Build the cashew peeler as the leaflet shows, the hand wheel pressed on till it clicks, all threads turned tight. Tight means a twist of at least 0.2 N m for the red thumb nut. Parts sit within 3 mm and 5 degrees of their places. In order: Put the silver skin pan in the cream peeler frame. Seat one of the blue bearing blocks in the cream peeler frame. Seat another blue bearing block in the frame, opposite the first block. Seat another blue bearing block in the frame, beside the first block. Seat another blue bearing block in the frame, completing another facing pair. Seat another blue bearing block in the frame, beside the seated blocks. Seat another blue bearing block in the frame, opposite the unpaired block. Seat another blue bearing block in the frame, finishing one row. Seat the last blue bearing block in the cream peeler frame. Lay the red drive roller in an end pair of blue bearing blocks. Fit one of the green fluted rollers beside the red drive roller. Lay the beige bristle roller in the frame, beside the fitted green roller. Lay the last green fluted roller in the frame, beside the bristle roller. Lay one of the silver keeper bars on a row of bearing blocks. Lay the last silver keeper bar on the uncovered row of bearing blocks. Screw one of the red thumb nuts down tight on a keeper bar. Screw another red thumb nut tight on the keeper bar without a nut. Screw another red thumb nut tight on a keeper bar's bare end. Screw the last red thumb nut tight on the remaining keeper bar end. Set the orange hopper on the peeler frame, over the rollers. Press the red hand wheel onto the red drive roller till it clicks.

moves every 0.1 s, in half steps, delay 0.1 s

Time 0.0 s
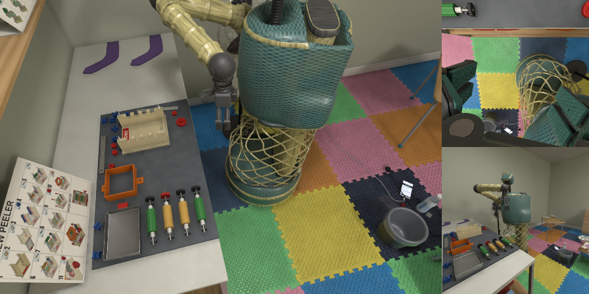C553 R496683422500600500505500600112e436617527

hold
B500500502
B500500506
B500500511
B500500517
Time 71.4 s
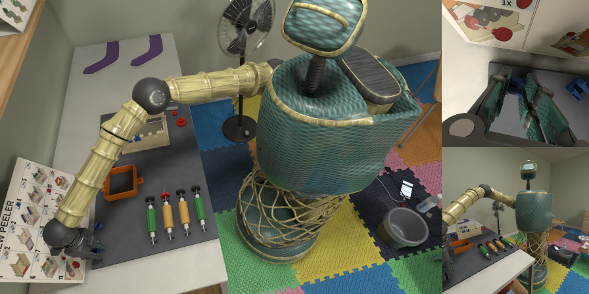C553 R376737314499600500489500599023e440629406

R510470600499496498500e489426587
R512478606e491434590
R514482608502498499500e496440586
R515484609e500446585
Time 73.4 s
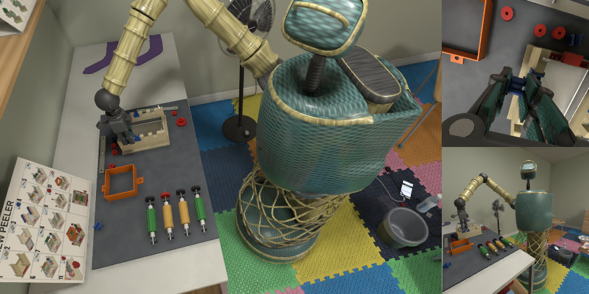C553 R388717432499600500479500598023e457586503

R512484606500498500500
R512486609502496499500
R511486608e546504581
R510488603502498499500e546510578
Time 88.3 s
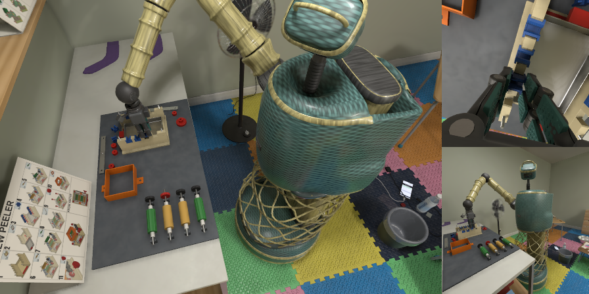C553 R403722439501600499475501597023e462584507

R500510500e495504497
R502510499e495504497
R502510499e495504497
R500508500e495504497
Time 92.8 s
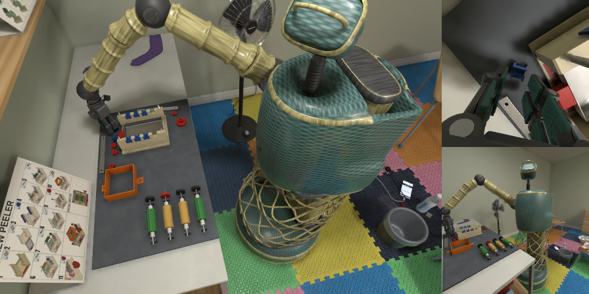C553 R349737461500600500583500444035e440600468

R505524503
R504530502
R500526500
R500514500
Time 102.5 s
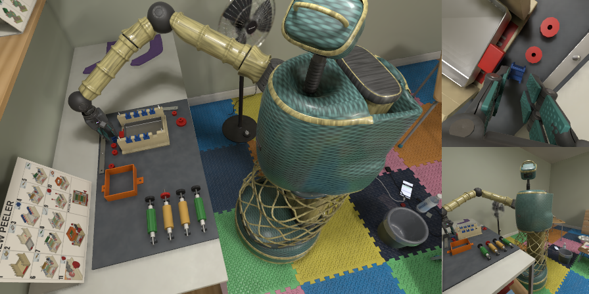C553 R353738450512599507417514447031e434629510

R503520500
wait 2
R502498499
hold
R502498499
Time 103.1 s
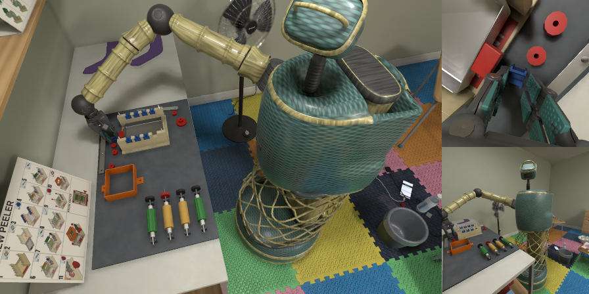C553 R353742450512599507416514447031e433631510

hold
hold
hold
R502498499500500500481
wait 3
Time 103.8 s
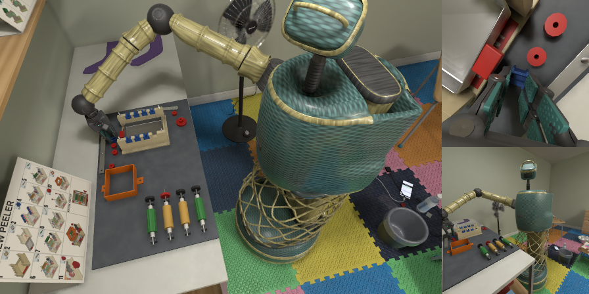C553 R353742450512599507416514447023e433630510

R502486499500504500500
R503462500500510500500
R512438498501526502500e519468513
R525422495500548500500
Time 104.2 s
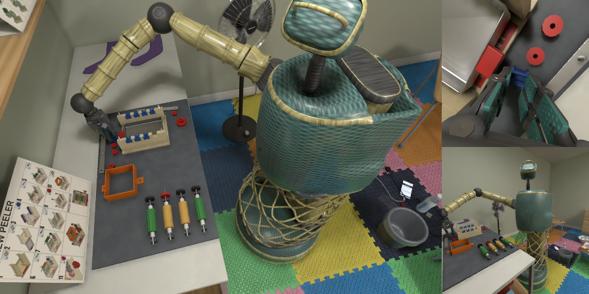C553 R354738450512599507415514450023e434628510

R543422493500562500500
R560432492500568500500
R575450490500568497500e546444534
R585466490500566497500e548450536
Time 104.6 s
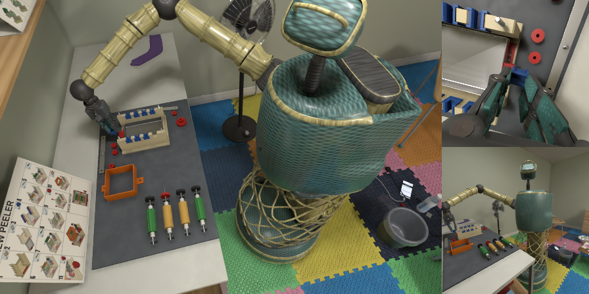C553 R362723449512599501401512490023e442616516

R589476489500566497500e551448533
R592480489499568498500
R594480488499568498500
R594480488500566497500
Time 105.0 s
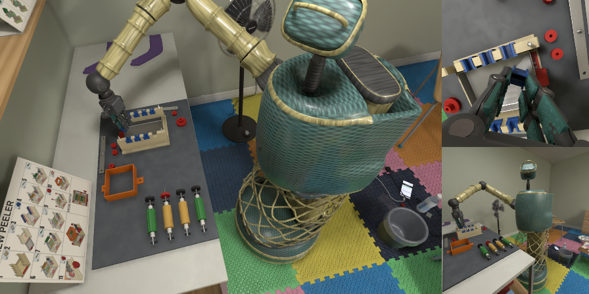C553 R381717447511599494409512540023e454604523

R591480488500566497500e556440508
R591482488500566497500e559438503
R589492489502564499500e558436489
R582504490502562499500
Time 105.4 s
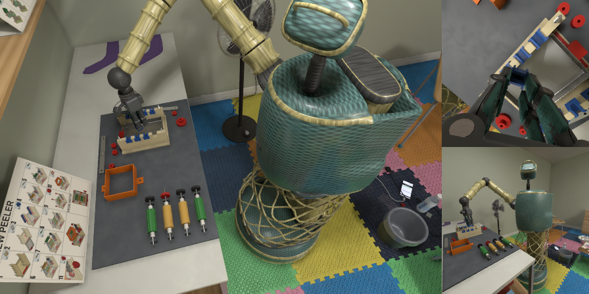C553 R402713445507599489441513579023e467590525

R562516490500550500500
R535530495500530500500
R513528500500514497500
R503514500500506497500
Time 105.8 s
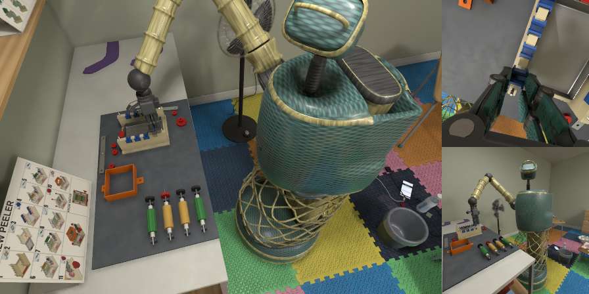C553 R415716443502599487473513595023e474579518

hold
R502498499
hold
hold
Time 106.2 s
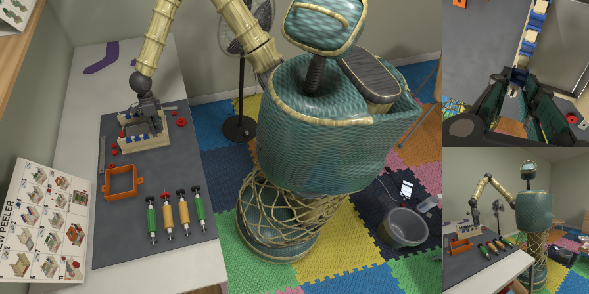C553 R416718443503599487476513596023e473580517

hold
R500500500
R499502498
hold
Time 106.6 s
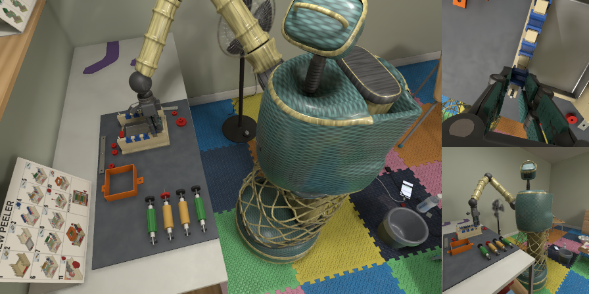C553 R416718443503599487476513596023e473580517

R500500500
hold
hold
R499504498
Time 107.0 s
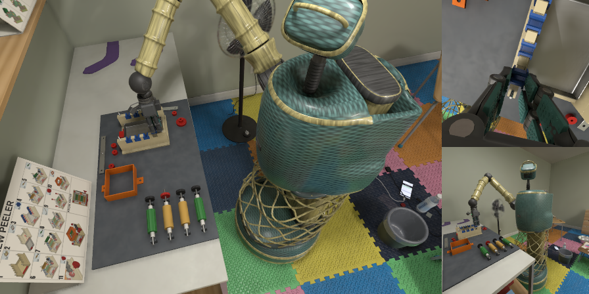C553 R415718443503599487476513596023e473580517

R499508496
R500510497
R500510500
R500510500
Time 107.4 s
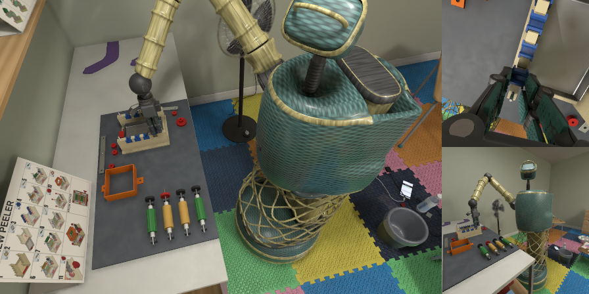C553 R415720443503599487476513596023e471580516

R500510500
R502510499
R502510499e492504496
R500510500501500502500e492504496
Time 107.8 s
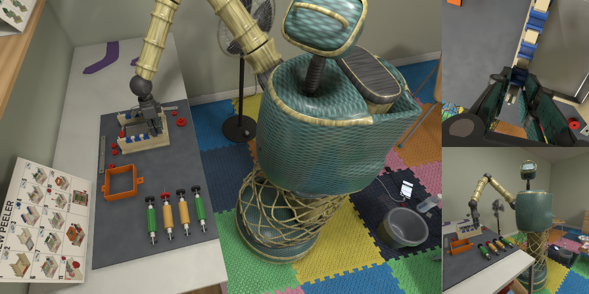C553 R415722443503599487476513596023e470581515

R500510500
R502510499
R502510499
R500508500
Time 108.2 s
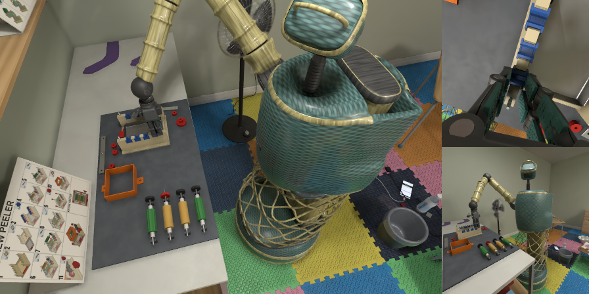C553 R415725443502599488475512596023e468582514

R500506500
R500500500
hold
hold
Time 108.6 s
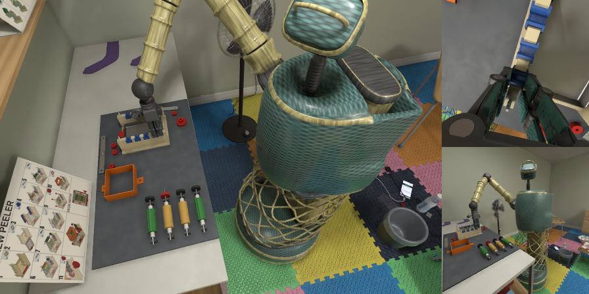C553 R415725443502599488475512596023e468582514

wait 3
R500500500500500500540
R500500500500500500540
R500500500500500500540
R500498497500500500540
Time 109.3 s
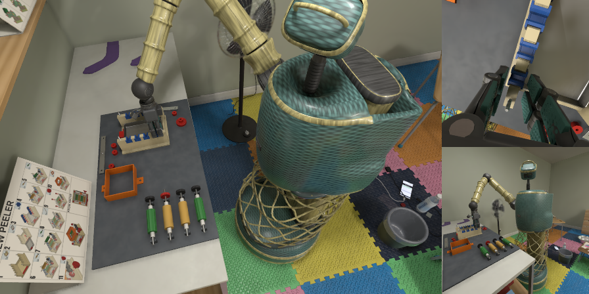C553 R415726443502599488475513596057e468582514

R500498497500500500539
hold
R500500500
hold
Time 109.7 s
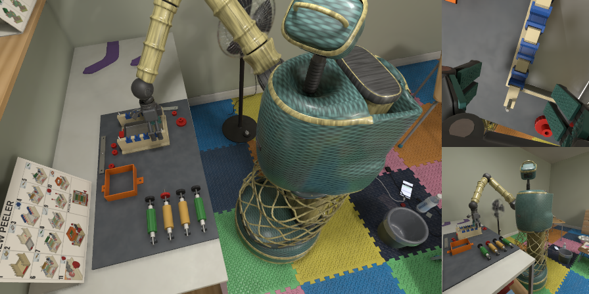C553 R415725443502599488475513596103e468582514

hold
R502484499
R502460499
R502436499
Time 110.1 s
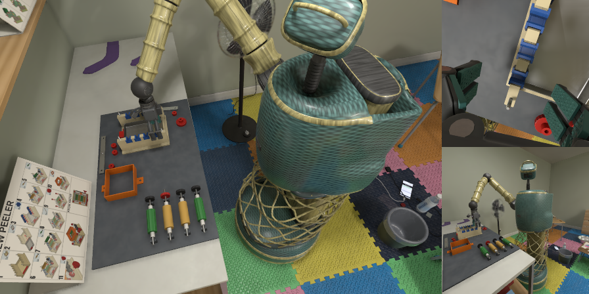C553 R415723443502599488475513596103e469581514

R502420493e542478523
R509444464502500499500e521480491
R516486428e486480439
R519514404504500499500e468482407
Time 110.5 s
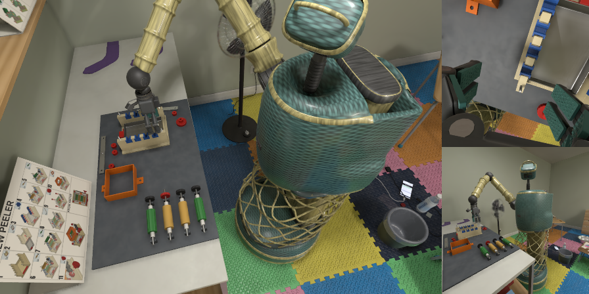C553 R417710438502599488476512596103e476576516

R521522400506500501500e464486400
R524524403
R524526406501500502500
R521526405503500500500
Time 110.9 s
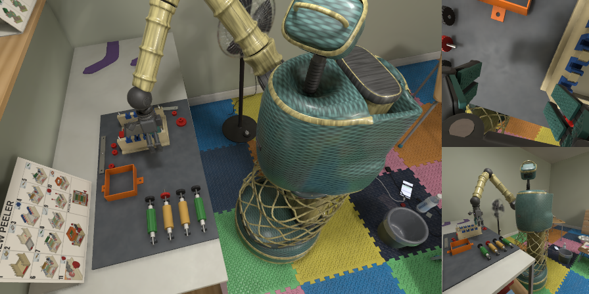C553 R421715416502600491476509597103e469573494

R521526403503500500500e476502398
R521526403501500502500e478506401
R521526405501500502500e483508400
R522526404503498500500e487510399
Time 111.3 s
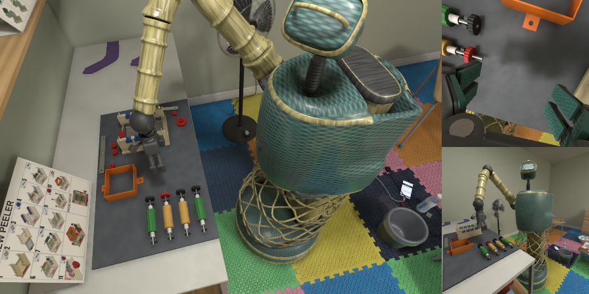C553 R426721395501600494476506597103e464572471

R522526404503498500500e490514400
R521524405501500502500e495516403
R521524405501500502500e498518406
R522524404501500502500e499522408
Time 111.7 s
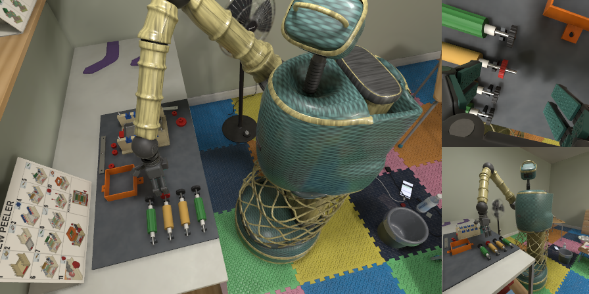C553 R432727371501600497475503597103e463576442

R521526405503500500500e502526411
R518524415503500500500e504526419
R517520426501500502500e504522432
R514514442e504518448
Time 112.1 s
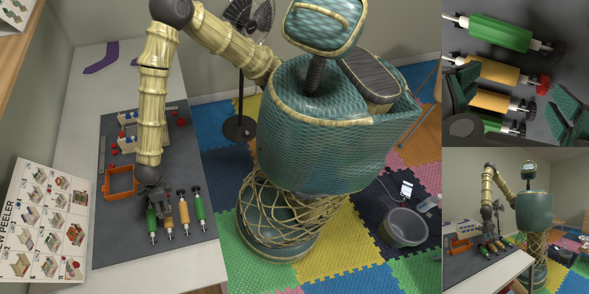C553 R436732354501600500475500597103e463581428

R510510456501500502500e505514462
R505506475e503510479
Re501502494
R500500500
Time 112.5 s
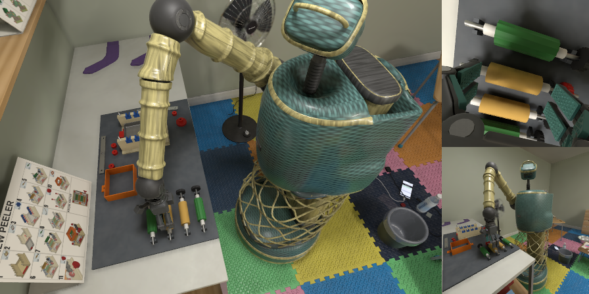C553 R438734346500600501475499597103e464584419

hold
hold
R499508498
R497518497
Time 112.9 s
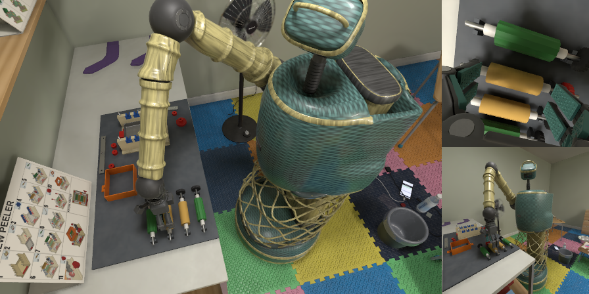C553 R438735346500600500475500597103e464584418

R499524496
R499522496
R500514500
hold
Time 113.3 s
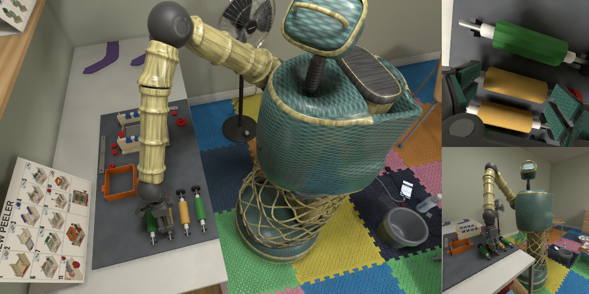C553 R437739345500600500475500597103e463587416

hold
hold
R502500499500500500478
hold
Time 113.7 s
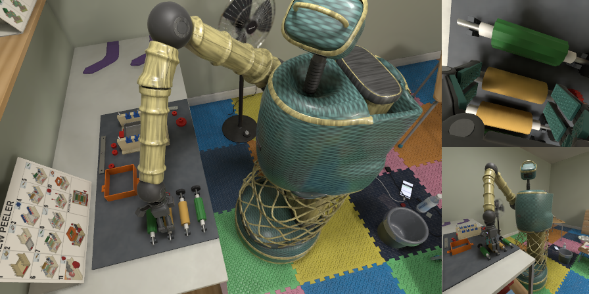C553 R437740345500600500475500597103e463587416

R500500500
hold
R499492498
R500470500
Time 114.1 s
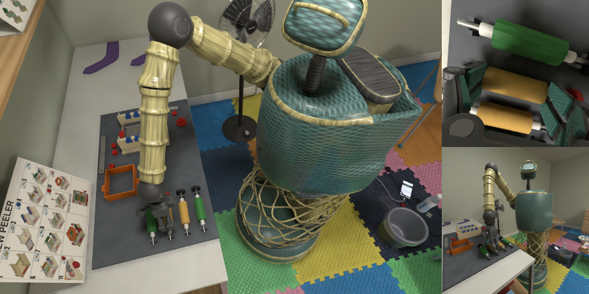C553 R437740345500600501475499597092e463587415

R496450508498504501500
R486442530500516500500
R472448551499532498500
R462462567499550498500e514466548
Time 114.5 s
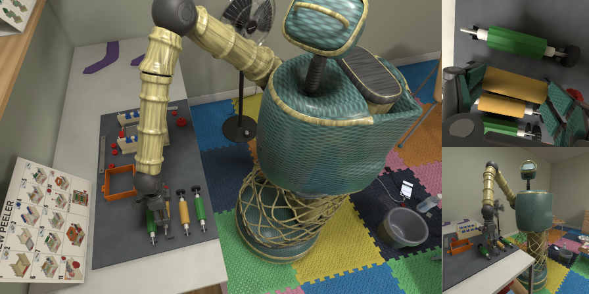C553 R435729350500600500484500599092e466581421

R458472578502562499500e516470539
R458476578502564499500e521472532
R458478578502564499500e523474528
R458478581503564500500e522476523
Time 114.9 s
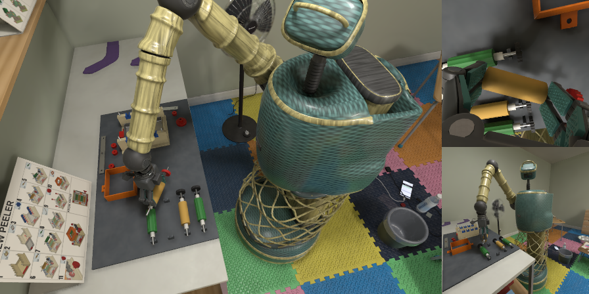C553 R426723366500600499530501595092e469574430

R457476580501564502500
R457476580501564502500
R458476581502564499500
R459478580502564499500
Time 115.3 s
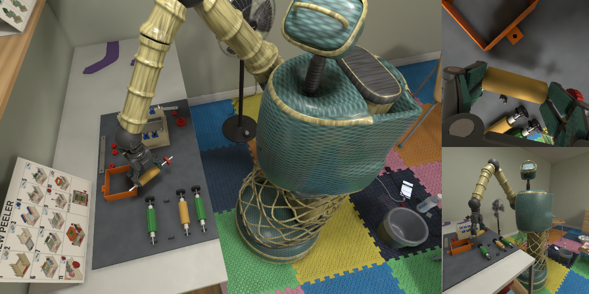C553 R416718384500600499572501569092e474569436

R457478580501564502500e513486513
R457478580501564502500e510488512
R457478580502564499500e511492507
R458478578502564499500e510494502
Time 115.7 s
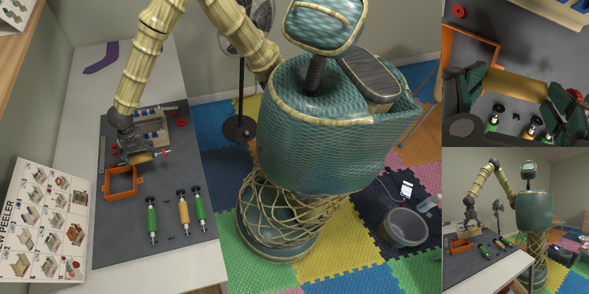C553 R406714402500600499596500526092e476566440

R458476578503564500500e508494501
R457476580501564502500e506496498
R457478580500564500500e502500496
R458478578502564499500e499502496
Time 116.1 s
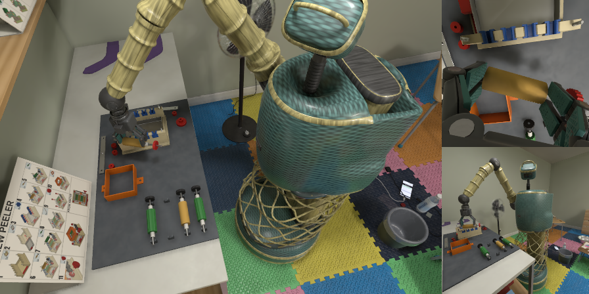C553 R397709420500600499597500477092e478565441

R455478578503564500500
R457478580503564500500
R458480578501564502500
R457492580500564500500
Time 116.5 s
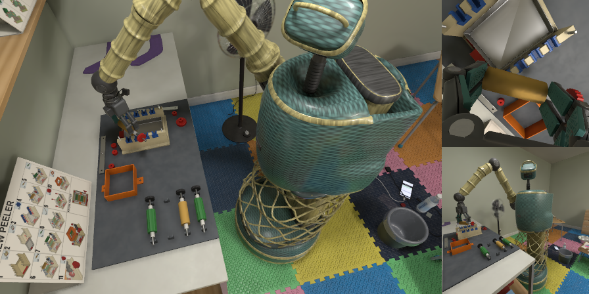C553 R387704437500600500574500433092e477566440

R460510574500562500500
R469538557503558500500e460534486
R481552536503548500500
R491550518501532502500
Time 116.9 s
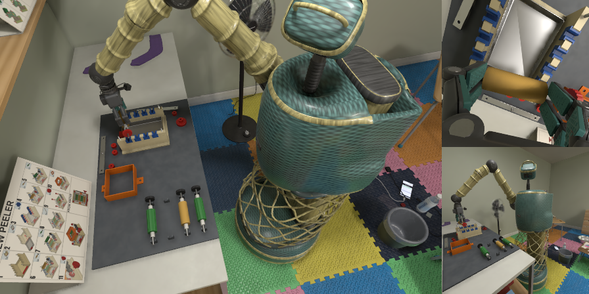C553 R379709452500600500536500407092e470571439

R498538504501518502500
R503518500
R502502499
hold
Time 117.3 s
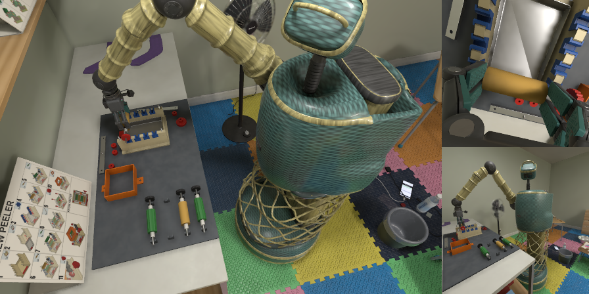C553 R378716453499600500525501403092e465576436

hold
hold
hold
R502498499
hold
R502498499
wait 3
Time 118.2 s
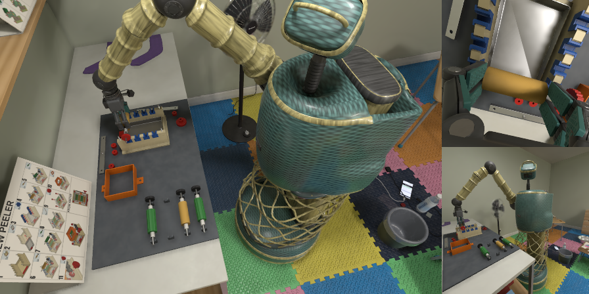C553 R378716453499600500525501403092e465576436

R502502499
R503506500
R503506500
R502506499
R502508499
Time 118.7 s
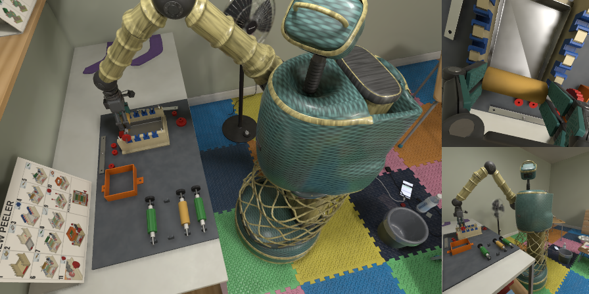C553 R379717453499600500525501403092e464577436

R500508500
R500508500
R500510500
R500510500
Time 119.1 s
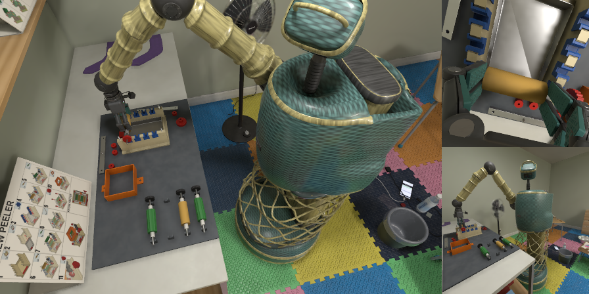C553 R379719453499600500525501403092e463577436

R500510500
R502508499
R502508499
R502508499
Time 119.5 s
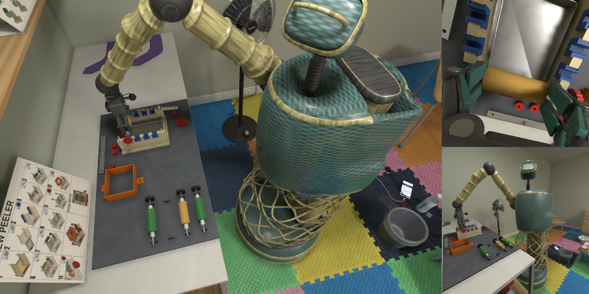C553 R379722453499600500525501403092e462579436

R500510500
R500510500
R500508500
R502506499
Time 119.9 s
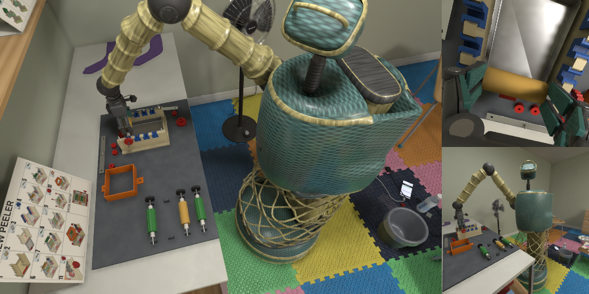C553 R379724453499600500525500403092e461580436

R502506499
hold
hold
R500502500502500499511
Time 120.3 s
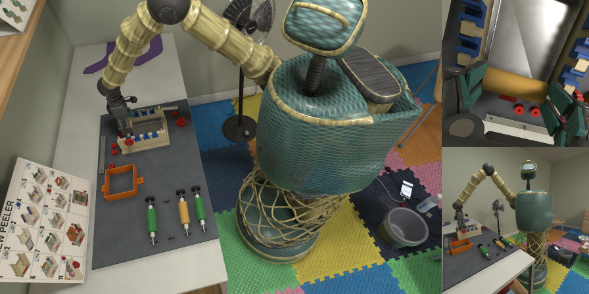C553 R379725453499600500525500403092e460580436

hold
R499500498500500500500
hold
R502492499
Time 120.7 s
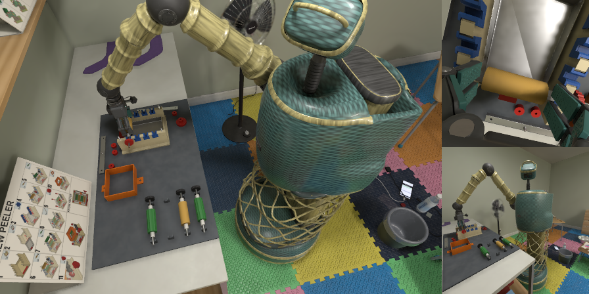C553 R378725453500600501525501403103e460581436

R502470499500498500500
R504446492500488500500
R511434473500464500500e541460513
R519440451500442500500e545458520
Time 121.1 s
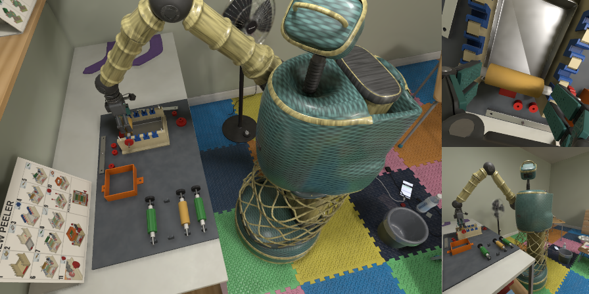C553 R379719452500600501529501404103e463578436

R527466432500434500500e536468512
R531492418500434500500
R533510414499434498500
R531518415499434498500
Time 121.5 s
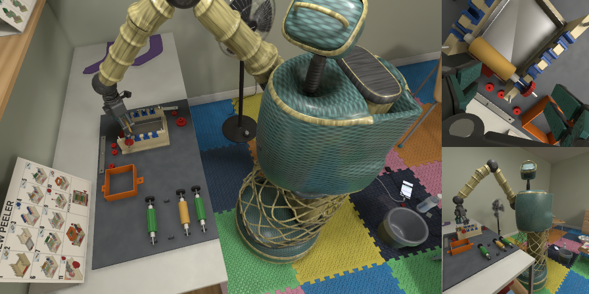C553 R384711438499600501569501428103e471570438

R532520417500434500500
R532520417498434501500e498500507
R534518415497434500500e493502511
R532518417499436498500e490506503
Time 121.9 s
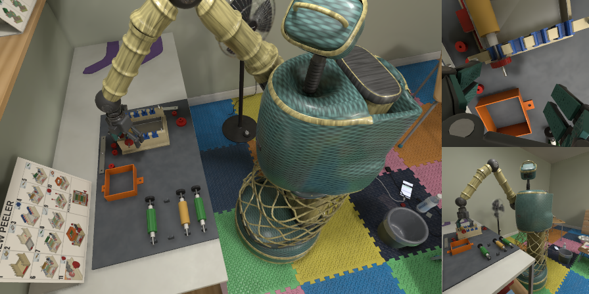C553 R392716420499600501596501472103e472570437

R530520416499436498500
R531520415499434498500
R532520417498434501500
R532520417498434501500
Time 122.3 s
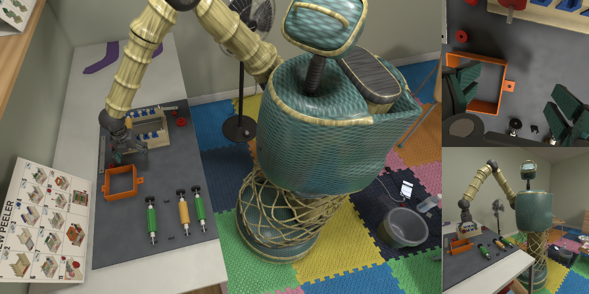C553 R399720401500600501598500522103e470572436

R532518417499434498500
R531518415499436498500e478520492
R532520417498436501500e477524491
R532522417498434501500e477526485
